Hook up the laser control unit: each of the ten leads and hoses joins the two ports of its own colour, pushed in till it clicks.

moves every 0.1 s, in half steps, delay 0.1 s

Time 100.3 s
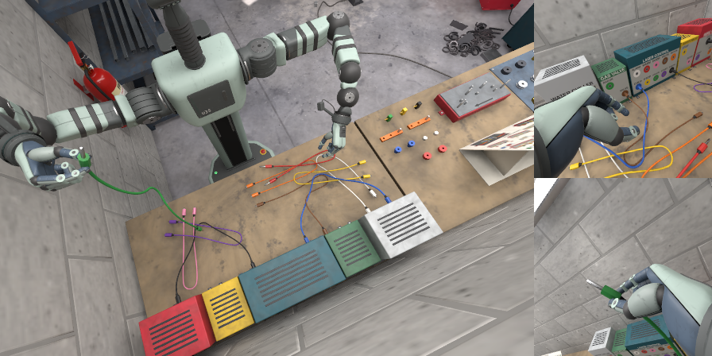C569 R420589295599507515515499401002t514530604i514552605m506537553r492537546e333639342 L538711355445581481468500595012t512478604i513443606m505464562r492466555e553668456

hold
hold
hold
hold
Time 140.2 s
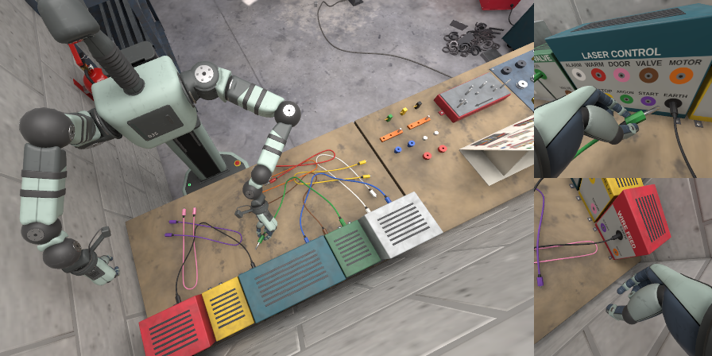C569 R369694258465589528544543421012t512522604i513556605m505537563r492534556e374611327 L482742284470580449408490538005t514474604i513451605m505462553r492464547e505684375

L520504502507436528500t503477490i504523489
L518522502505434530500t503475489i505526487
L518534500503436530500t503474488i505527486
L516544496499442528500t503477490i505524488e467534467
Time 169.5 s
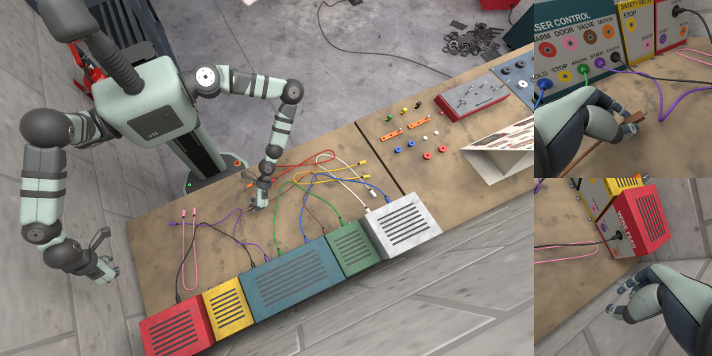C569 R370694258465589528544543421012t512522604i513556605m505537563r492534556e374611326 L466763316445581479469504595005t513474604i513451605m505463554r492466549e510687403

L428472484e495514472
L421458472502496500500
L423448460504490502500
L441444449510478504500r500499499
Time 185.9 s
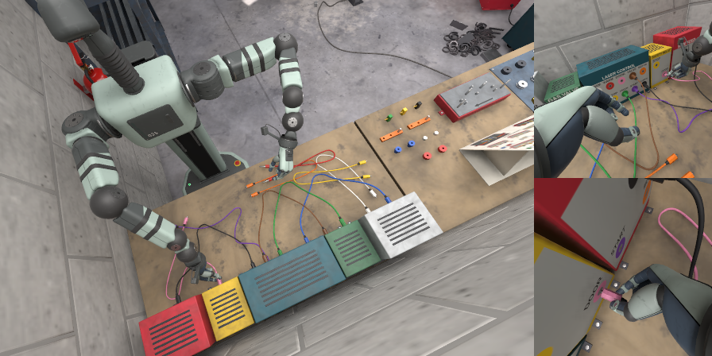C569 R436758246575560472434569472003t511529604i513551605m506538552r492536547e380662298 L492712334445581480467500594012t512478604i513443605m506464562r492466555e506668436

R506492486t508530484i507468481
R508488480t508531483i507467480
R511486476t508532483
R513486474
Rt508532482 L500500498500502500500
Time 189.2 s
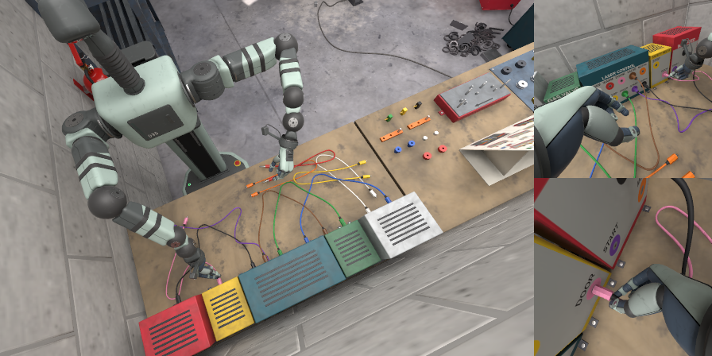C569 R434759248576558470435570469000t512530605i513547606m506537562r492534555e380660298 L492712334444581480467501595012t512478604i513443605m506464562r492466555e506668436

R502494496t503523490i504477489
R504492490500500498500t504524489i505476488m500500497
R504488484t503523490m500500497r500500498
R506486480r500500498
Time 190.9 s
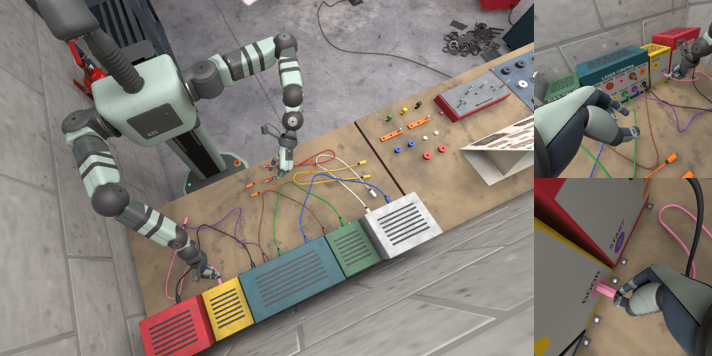C569 R437758248576559473435570471000t509538603i513547606m506538553r492536547e381662298 L492711335445581480467501595012t512478604i513443605m506464562r492466555e506668435

L498500496
Rt506516492
R507482468t505509496i503482493m500500502r500499502
R507484472494500498500t504495501i501497498m500499503r500499505
R505486478496500498500t503485502i499508499m500499508r500499506
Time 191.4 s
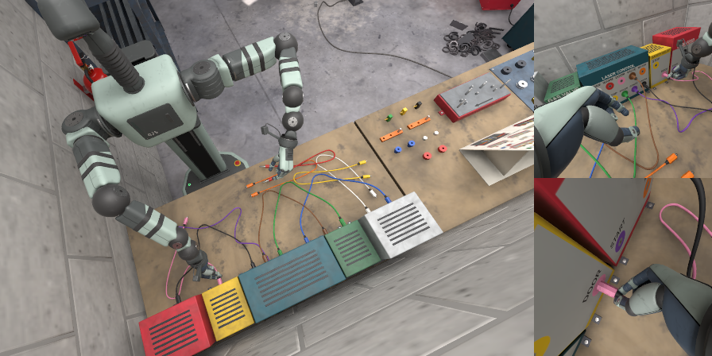C569 R437759248575560473434570471000t511538603i515548606m506538554r492535548e381662298 L492711335445581480467501595012t512478604i513443605m506464562r492466555e506668435

R502490484496500498500t502483502i498510499m500500505r500499505
R498496494498500498500t502484501i499509499m500500504r500499505
R494504512502498500500t501493501m499500502
R488494518t500499500i500501500
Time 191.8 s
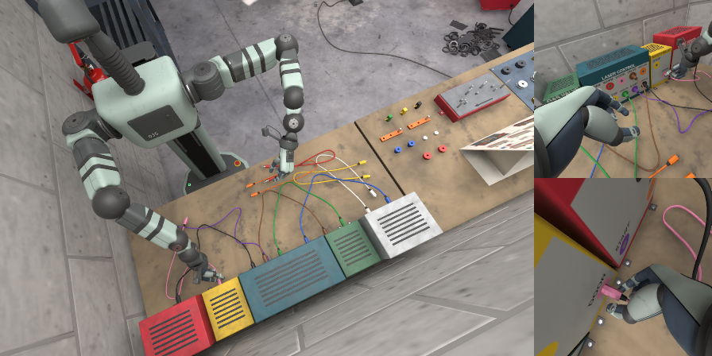C569 R437759246576559473435570471014t513520604i512558605m506537560r492534555e380661298 L493712333444581481467500595012t512478604i513443605m506464562r492466555e506668435

R482482516i500499500m500500502
R476466515502498500500
R470450515502494500500i500498500
R462432519504484502500m500500501
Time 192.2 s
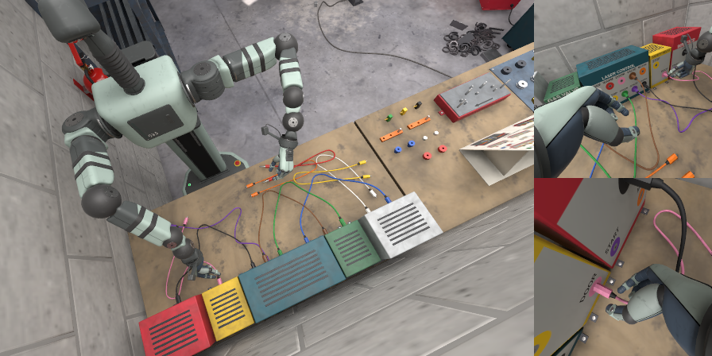C569 R433752250576560475435570470013t513522604i513558605m506537562r492534555e376653297 L492712334444581480467501595012t512478604i513443605m506464562r492466555e506668436

R451418521506472506500
R443410521510458510500
R438406518512446514500
R432410514510438518500
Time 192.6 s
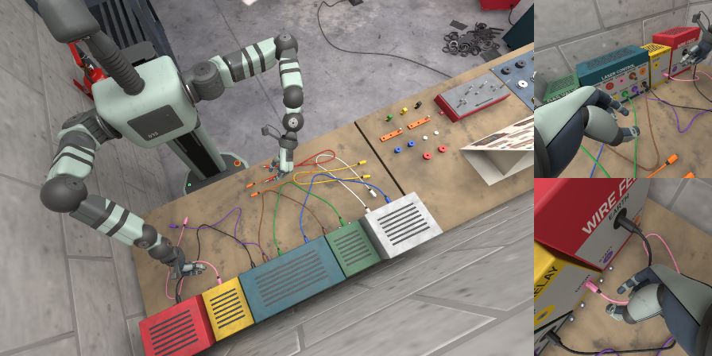C569 R421734254575566501441568456012t513522604i513557605m505537562r492534555e363634299 L492712334444581480467501595012t512478604i513443605m506464562r492466555e506668436

R426416510510434518500
R422422508508434520500
R420426506503434522500
R418430504501434522500
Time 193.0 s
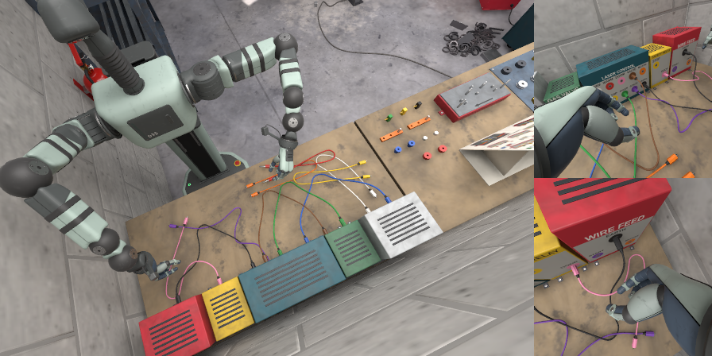C569 R404717257554576537458562434012t513522604i513557605m505537562r492534555e355621305 L492712334444581480467500595012t512478604i513443605m506464562r492466555e506668436

R418432502499432522500
R420440504497432522500
R422444502493432522500
R430454502492432520500
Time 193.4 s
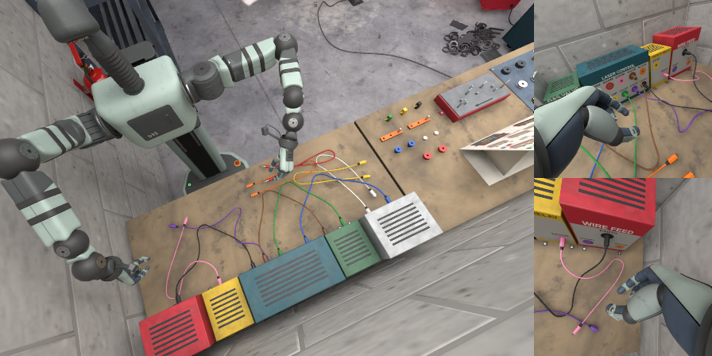C569 R385703258518583553486556418012t513522604i513557605m505537562r492534555e355613313 L492712334444581480467500595012t512478604i513443605m506464562r492466555e506668436

R438460502490432518500
R448466503486432518500e529482535
R456474503484434516500e529484537
R468480505484440512500e523486531
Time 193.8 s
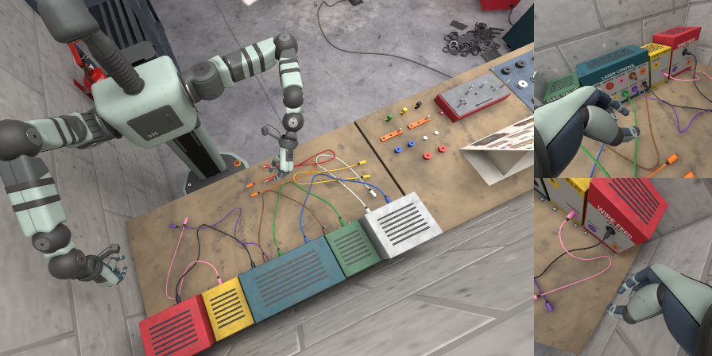C569 R373696258481588544522547415012t513522604i513557605m505537562r492534555e359608321 L492712334444581480467500595012t512478604i513443605m506464562r492466555e506669436

R478486505486450510500e515488524
R486492504490464508500e512494516
R490498502494478504500e508498508
R494500500498488502500
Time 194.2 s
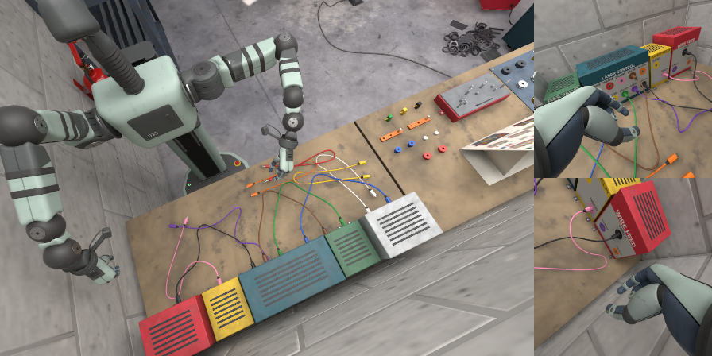C569 R369694258465589529543543421012t513522604i513557605m505537562r492534555e362606325 L492712334444581480467500595012t512478604i513443605m506464562r492466555e506668436

hold
R498498502
hold
hold
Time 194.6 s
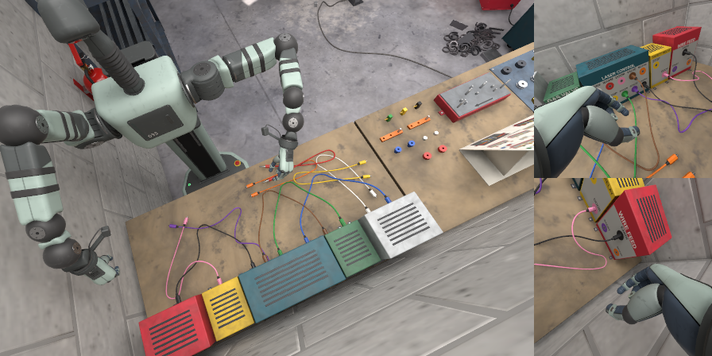C569 R369694258464589528545543421012t513522604i513557605m505537562r492534555e362606326 L492712334444581480467500595012t512478604i513443605m506464562r492466555e506668436

B501505500
B503513500
B505522500
B507530500
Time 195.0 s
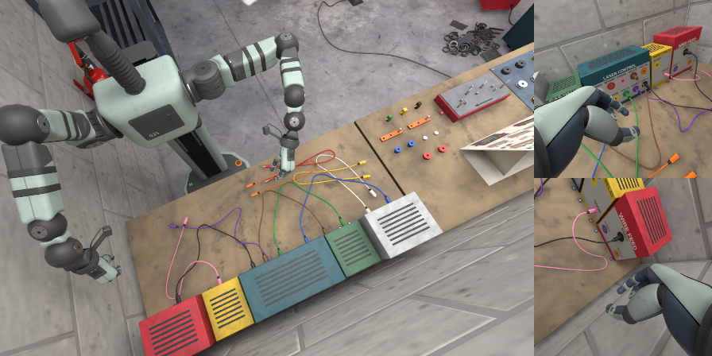C569 R373694259465589529545543421012t513522604i513557605m505537562r492534555e367606327 L496711335445581481467501595012t512478604i513443605m506464562r492466555e511668437

B509538500
B511545500
B512551500
B513555500
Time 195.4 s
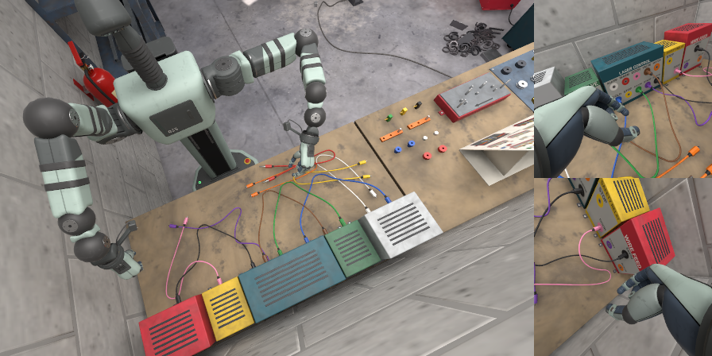C569 R393694263465589529545543421012t513522604i513557605m505537562r492534555e386606330 L516712339445581481467500595012t512478604i513443605m506464562r492466555e530668440

B514558500
B514558500
B513558500
B513558500
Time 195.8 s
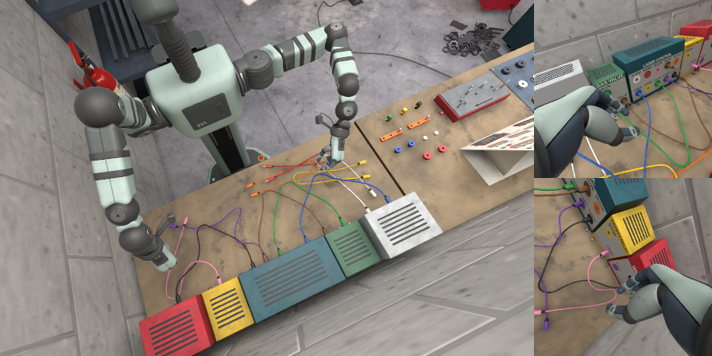C569 R419694268464589528545543421012t513522604i513557605m505537562r492534555e412606335 L542712344444581480467500595012t512478604i513443605m506464562r492466555e556668445

B513554500
B512550500
B511546500
B509539500
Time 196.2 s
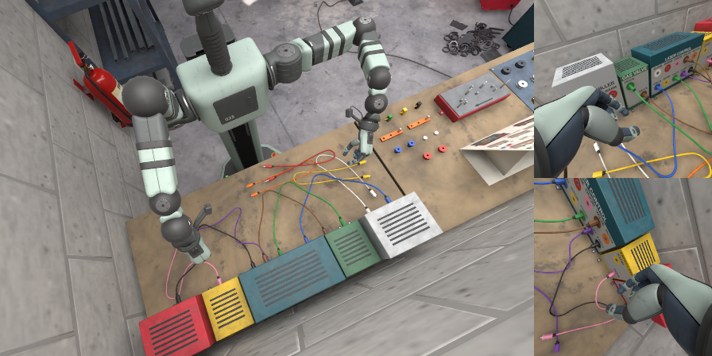C569 R442694272464589528544543421012t513522604i513557605m505537562r492534555e434606339 L565712348444581480467500595012t512478604i513443605m506464562r492466555e578668449

B507531500
B505522500
B503514500
hold
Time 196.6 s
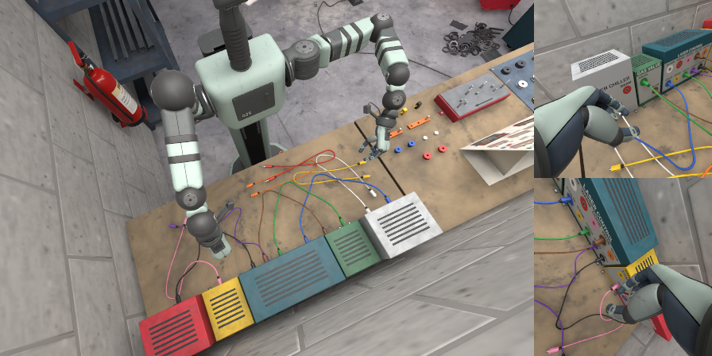C569 R453694274464589528544543421012t513522604i513557605m505537562r492534555e445606341 L576712350444581480467500595012t512478604i513443605m506464562r492466555e589668452

hold
hold
hold
hold
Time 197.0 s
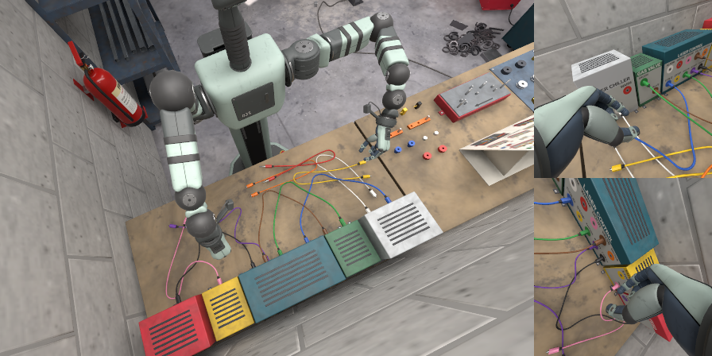C569 R451694274465589529545543421012t513522604i513557605m505537562r492534555e445606341 L575711350445581481468501595012t512478604i513443605m506464562r492466555e589668452

hold
hold
hold
hold
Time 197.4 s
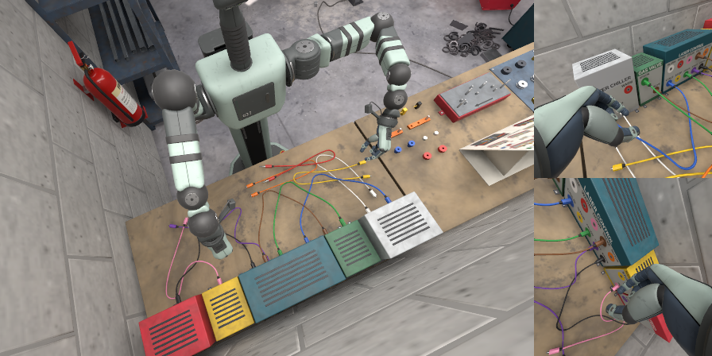C569 R453694274464589528545543421012t513522604i513557605m505537562r492534555e445606342 L576712350444581480467500595012t512478604i513443605m506464562r492466555e589668452

hold
R488504508
R478512515
R461526525
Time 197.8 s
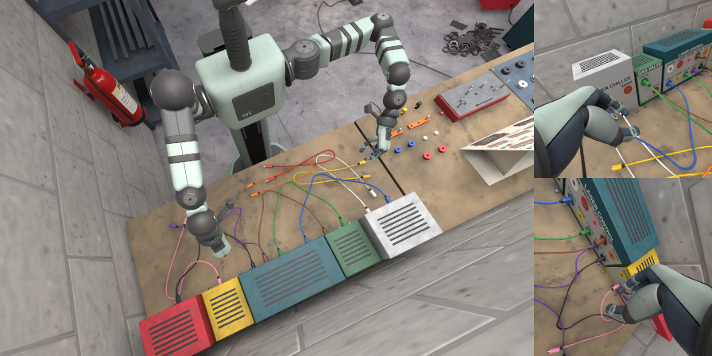C569 R450695275464589528545543421012t513522604i513557605m505537562r492534555e445606342 L575712350444581480467500595012t512478604i513443605m506464562r492466555e589668452

R445538533
R429550536500498496500
R419560536502494492500
R413568536504488486500
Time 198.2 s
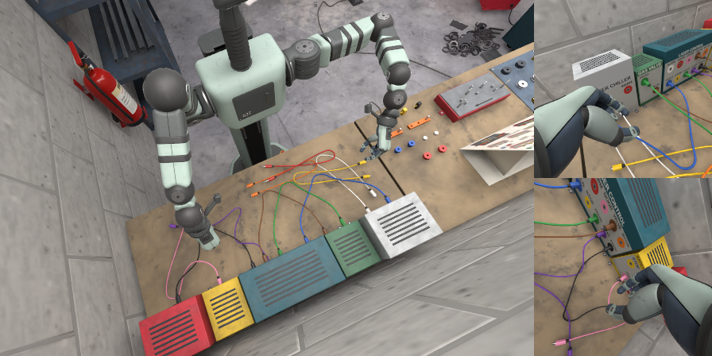C569 R436706282466590528547542423012t513522604i513557605m505537562r492534555e439605340 L575712350444581480467501595012t512478604i513443605m506464562r492466555e589668452

R415568532504484480500
R415570530507478474500
R415572528507474468500
R415574526509472466500
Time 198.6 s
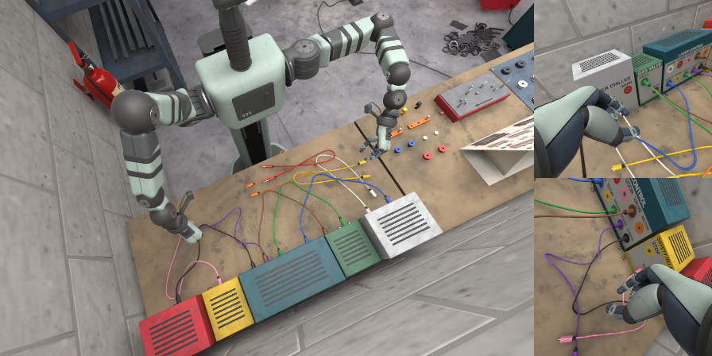C569 R419721289480594528566535433012t513522604i513557605m505537562r492534555e417611330 L575712350444581480467501595012t512478604i513443605m506464562r492466555e589668452

R419574524511472466500
R421576524513472466500
R423580522515470466500
R429580520517468464500
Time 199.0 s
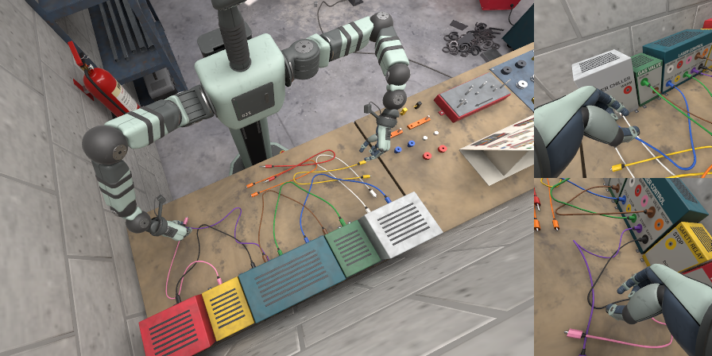C569 R402738293497593535586521453012t513522604i513557605m505537562r492534555e392631321 L575712350445581480467501595012t512478604i513443605m506464562r492466555e589668452

R438578518517470464500
R448568515515474470500
R460556511513478476500
R470548509512482480500
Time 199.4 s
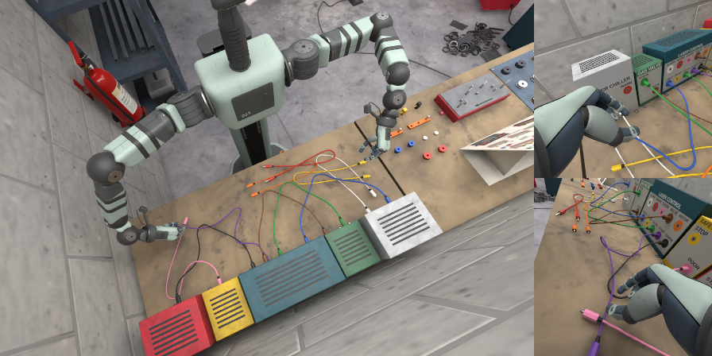C569 R392753296509588547596504474012t513522604i513557605m505537562r492534555e377659321 L575711350445581480467500595012t512478604i513443605m506464562r492466555e589668452

R476542507510484486500
R480536504508488488500
R488528502506492492500
R492518504502496496500
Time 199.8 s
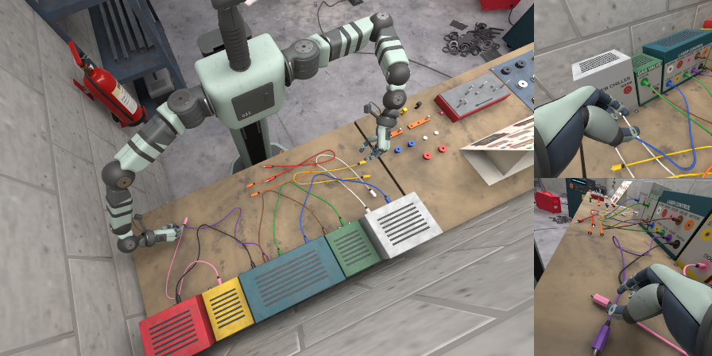C569 R387761298512583555598497483012t513522604i513557605m505537562r492534555e374676324 L575712350445581481467500595012t512478604i513443605m506464562r492466555e589668452

R500508502500498498500
hold
hold
hold
hold
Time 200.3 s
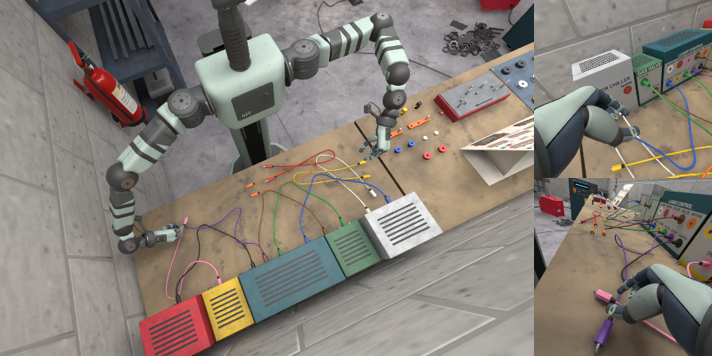C569 R387763298513583555599496483012t513522604i513557605m505537562r492534555e374678324 L575712350445581481467500595012t512478604i513443605m506464562r492466555e589668452

hold
R502500502
R504500502
hold
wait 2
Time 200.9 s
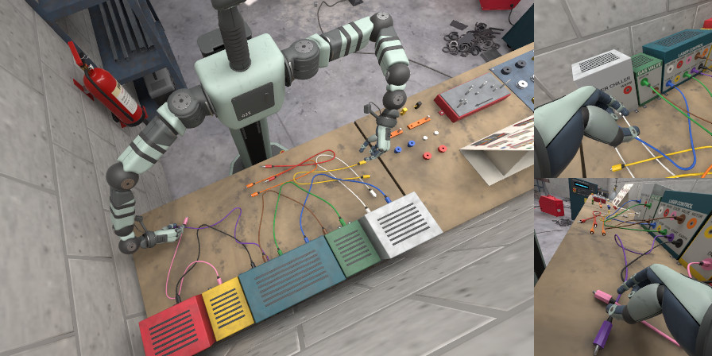C569 R388763298513583555599496483012t513522604i513557605m505537562r492534555e374678324 L575712350445581480467500595012t512478604i513443605m506464562r492466555e589668452

R504502506
R508508510498498500500
R512514514496498500500
R516520514
R512522514498498500500
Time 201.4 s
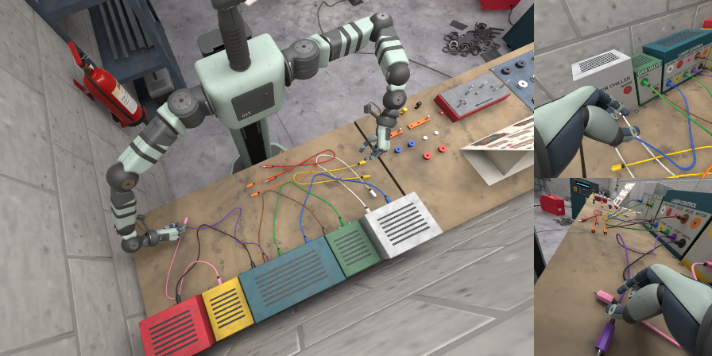C569 R389765300512584553599496484012t513522604i513557605m505537562r492534555e375678323 L575712350445581480467500595012t512478604i513443605m506464562r492466555e589668452

R506522510
R502516508498500500500
R500510506t500501500i500499500
R500504504t500505500i500496500
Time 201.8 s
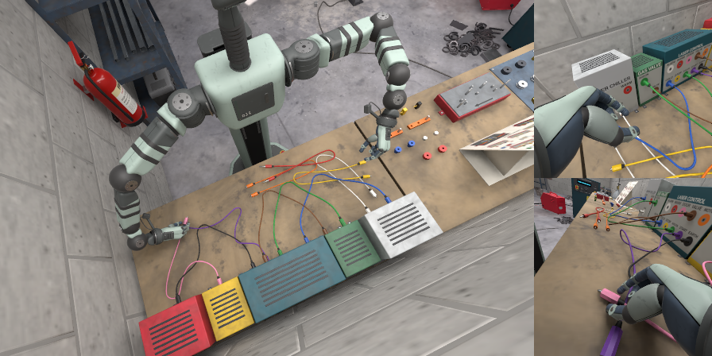C569 R391770301512584553599495485012t513522604i513557605m505537562r492534555e375680323 L575712350445581481467500595012t512478604i513443605m506464562r492466555e589668452

R500502502
R502502502i500496500
Rt500504500i501496500
R500494504t499504500i500495500
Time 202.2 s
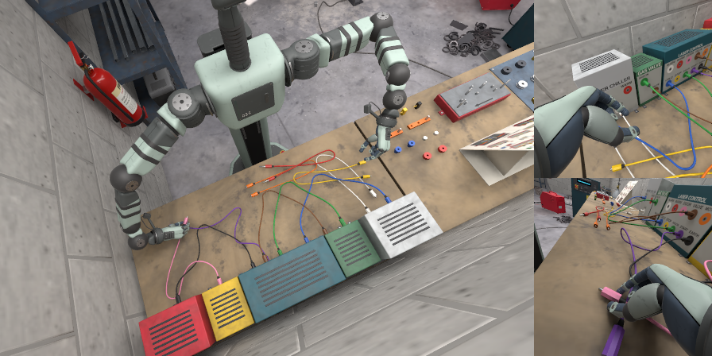C569 R391771301512584553599495485006t513526605i513553605m505537562r492534555e375681323 L575712350445581480467500595012t512478604i513443605m506464562r492466555e589668452

R500484504t499501500i500499500
R500470502t501509497i502491497m500500499r500500499
R500462502t502516494i503485494m500500497r500500497
R500466502t502513496i502488496
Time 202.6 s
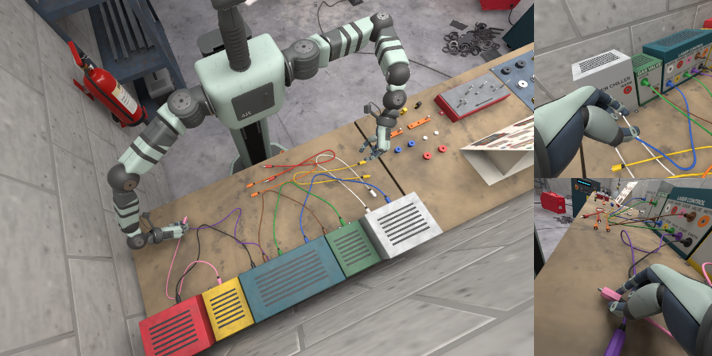C569 R391766301512584553599495485004t513527605i514551605m505537562r492534555e375675323 L575712350445581481467500595012t512478604i513443605m506464562r492466555e589668452

R502476502t501513496i501488496m500500497
R502486502m500500497r500500498
Rt502512496r500500498
Rm500500497r500500498
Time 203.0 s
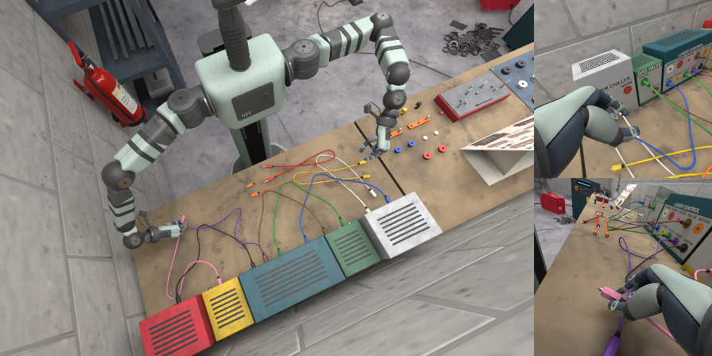C569 R391762301512584552599496485003t513528604i513551605m506537558r492534552e374672323 L575712350445581480467500595012t512478604i513443605m506464562r492466555e589668452

hold
R500498502m500500497r500500498
R504490500500504500500
R510478500502508500500e492470506
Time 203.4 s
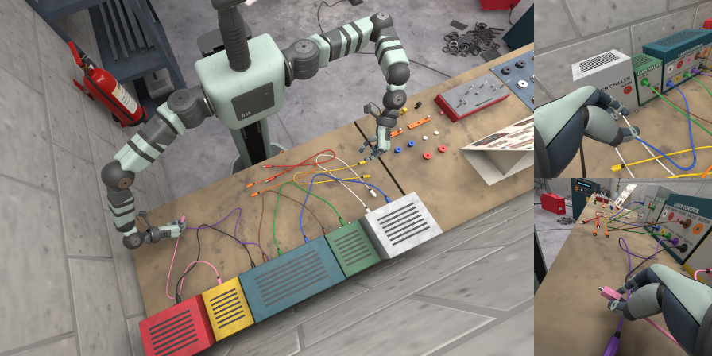C569 R391762301512584553599496485003t513528604i513551605m506537555r492534550e374672323 L575712350445581480467500595012t512478604i513443605m506464562r492466555e589668452

R522464499502518502500m500501498r500501498e490450508
R534454497502532506500e494436508
R548448493504548510500
R560446491506558510500
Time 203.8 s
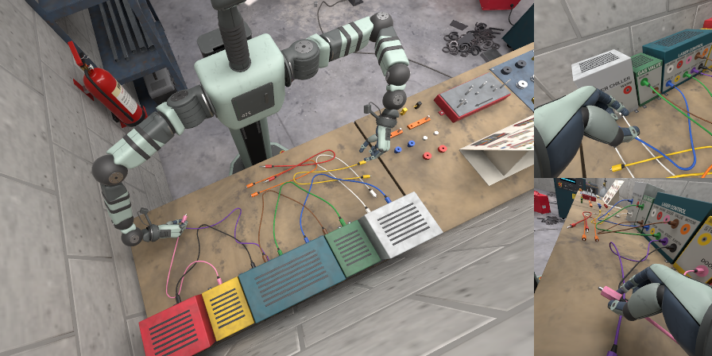C569 R397754300519584551594499467004t513528604i513551605m506538553r492535548e373658325 L575711350445581480467500595012t512478604i513443605m506464562r492466555e589668452

R570448490508566510500t501514496i502486495r499501499
R578454488510570510500t502516494i503483493
R590458486512570510500t502519493i503481492
R596462484514570508500t503522491i504478490
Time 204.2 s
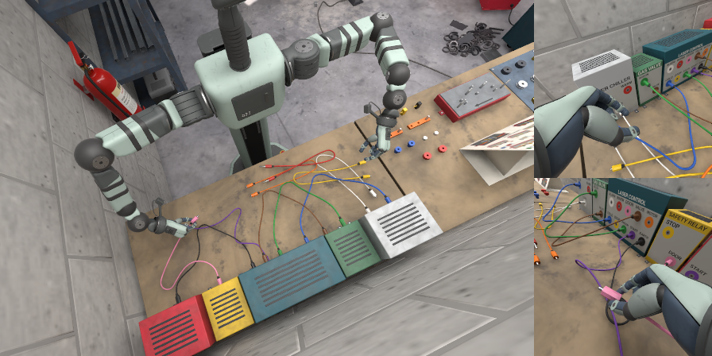C569 R413744297536583543566509426003t513528604i513551605m506538553r491536547e375641329 L575712350445581480467500595012t512478604i513443605m506464562r492466555e589668452

R600466482514570508500t503524490i505476489
R605468481514568506500t503526488i505474487
R605472481514568504500
R603476481514568502500
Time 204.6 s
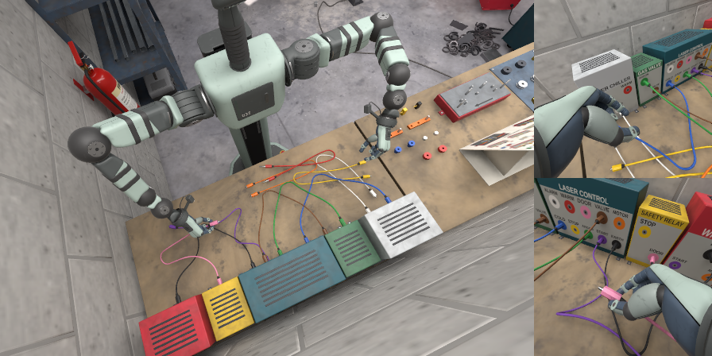C569 R436737293550582529521521405003t513529604i513550605m506538553r491536547e384632327 L575712350445581481467500595012t512478604i513443605m506464562r492466555e589668451

R601480480512566500500
R595484480512562498500e609476459
R590488482512560496500e627478465
R588490482510562494500
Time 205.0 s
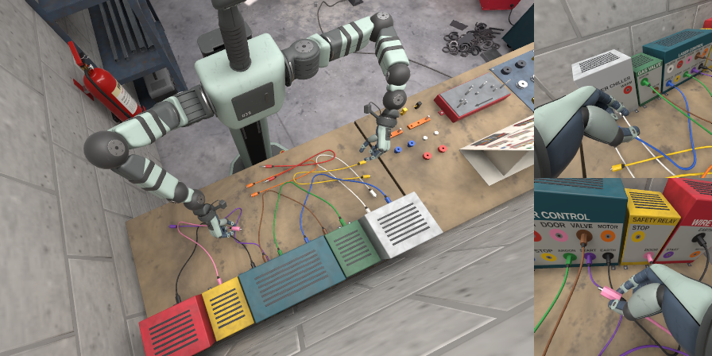C569 R458733288559580511475531408003t513529604i514550605m506538553r491536547e407626318 L575712350445581481467500595012t512478604i513443605m506464562r492466555e589668452

R589494480510564492500
R591498480510568490500
R585504480510568490500
R575510478508566490500
